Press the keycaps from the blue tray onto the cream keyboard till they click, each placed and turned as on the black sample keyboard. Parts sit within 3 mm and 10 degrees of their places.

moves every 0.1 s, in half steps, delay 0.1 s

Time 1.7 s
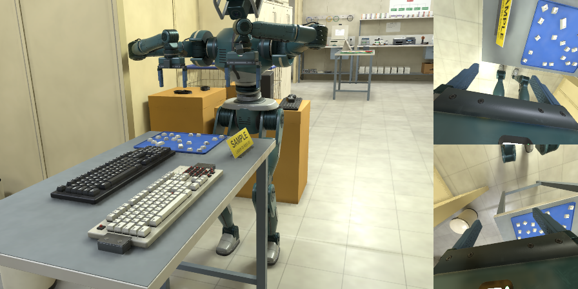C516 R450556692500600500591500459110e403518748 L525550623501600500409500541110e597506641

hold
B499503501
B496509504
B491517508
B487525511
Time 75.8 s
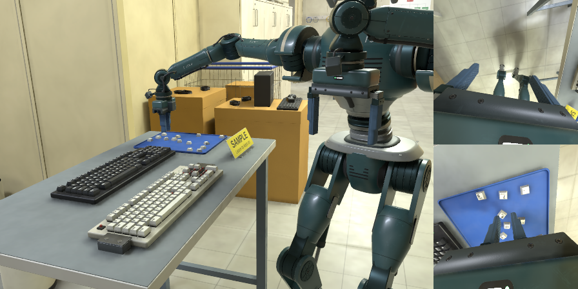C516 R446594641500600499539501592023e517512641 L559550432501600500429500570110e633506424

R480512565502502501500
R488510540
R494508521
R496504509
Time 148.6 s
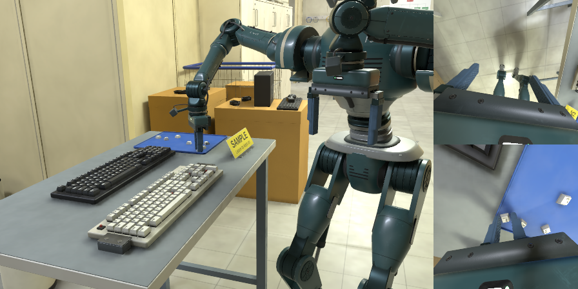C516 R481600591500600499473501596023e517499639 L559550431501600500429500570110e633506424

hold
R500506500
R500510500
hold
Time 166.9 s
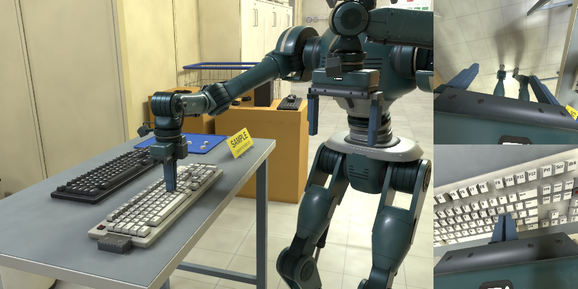C516 R468591486500600499537501593013e498549554 L559550431501600500428500570110e633506424

R484486582500504500500
R479492604500504500500e485516595
R477494620501506498500
R476494626501506498500
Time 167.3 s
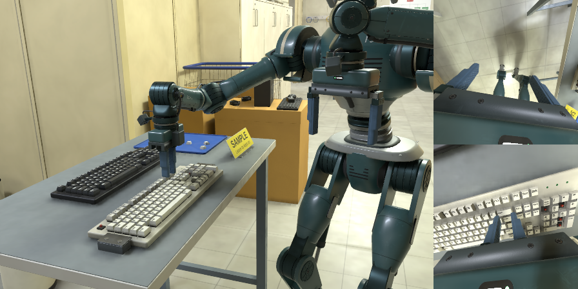C516 R464589506500600499540501592023e494551573 L559550432501600500429500570110e633506424

R475496630501506498500
R475498630500504500500
R475500630500504500500
R476502628501506498500
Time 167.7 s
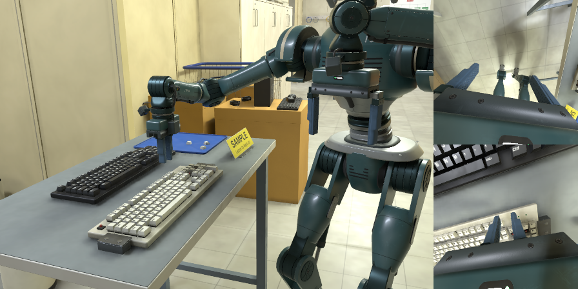C516 R459588530499600499543501590023e494549592 L559550432501600500429500570110e633506424

R474502628501506498500
R474502628500506500500
R475504630500506500500
R474504632501506498500
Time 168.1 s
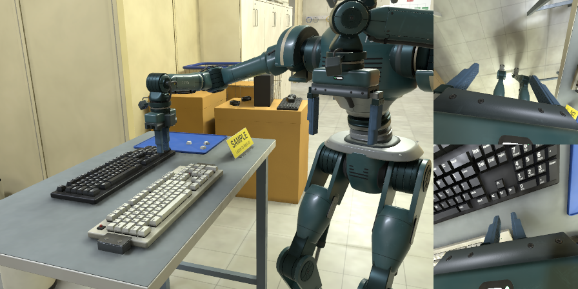C516 R454589557499600499546501589023e499541615 L559550432501600500429500570110e633506424

R475504630501506498500
R475506630500506500500
R475506630
R475506630502504501500
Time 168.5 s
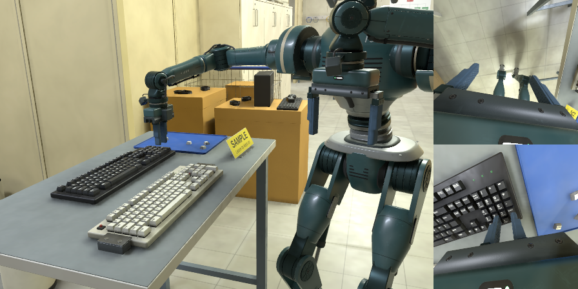C516 R449590584500600499550501587023e505522630 L559550432501600500429500570110e633506424

R477508631502506501500
R477510629500506500500
R475510630500506500500
R476512628502506501500
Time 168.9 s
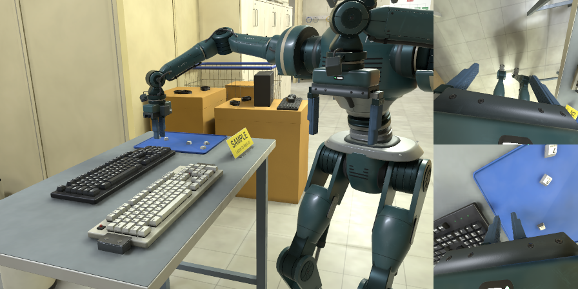C516 R443592614500600499554501584023e508506633 L559550432501600500429500570110e633506424

R478514618502504501500
R481514605500504500500
R485514585
R489514565503502499500
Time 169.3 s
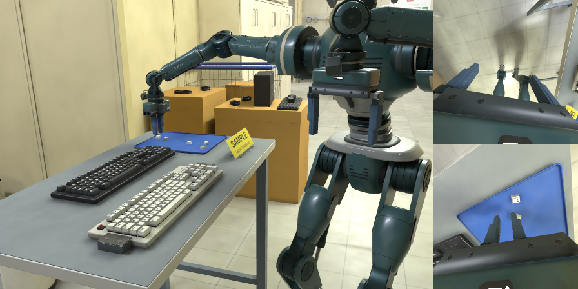C516 R438595635499600498556502583023e508510633 L559550432501600500429500570110e633506424

R492512540503502499500
R495508522
R499504508
hold
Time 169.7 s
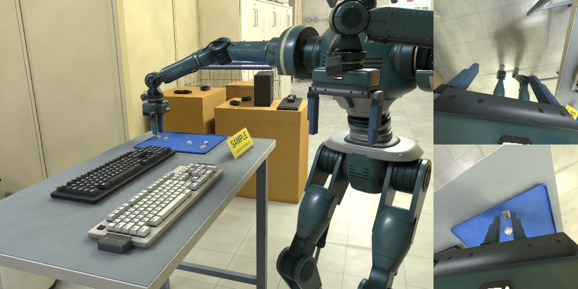C516 R437597642500600499557501582023e507516632 L559550432501600500429500570110e633506424

hold
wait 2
R500508500
R501518498
R501522498
